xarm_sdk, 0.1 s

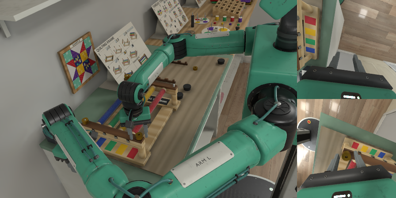R 511 196 979, -1 0 -100, 90 44 -1, 48. L 643 401 1011, 0 -1 -100, -1 100 -1, 44. Base. Camera 159 780 1677, 35 -71 -61, -92 -37 -10
right.set_servo_cartesian([510.6, 195.9, 979.1, -179.7, -0.4, 116.0])
right.set_gripper_position(367)
left.set_servo_cartesian([642.9, 401.3, 1011.2, -179.6, 0.0, -179.2])
left.set_gripper_position(336)
base.move(0.0, 0.0, 0.0)

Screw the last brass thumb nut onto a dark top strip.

right.set_servo_cartesian([510.4, 196.2, 980.4, -179.7, -0.3, 116.0])
left.set_servo_cartesian([642.7, 401.2, 1011.5, -179.6, 0.1, -179.2])
